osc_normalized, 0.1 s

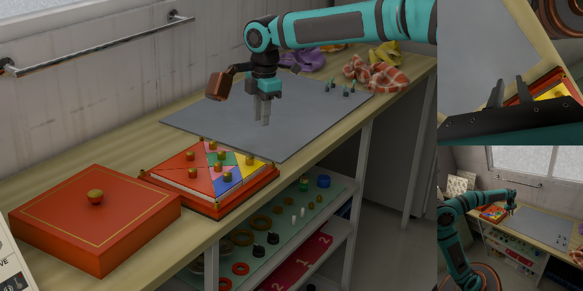R 648 -61 896, 0 1 -100, -86 50 0, 26. Base. Camera -25 1103 1507, 51 -73 -46, -82 -57 1

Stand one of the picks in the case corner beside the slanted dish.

[0.006, -0.156, 0.001, -0.001, -0.001, -0.025, 0.53, 0.000, 0.000, 0.000]
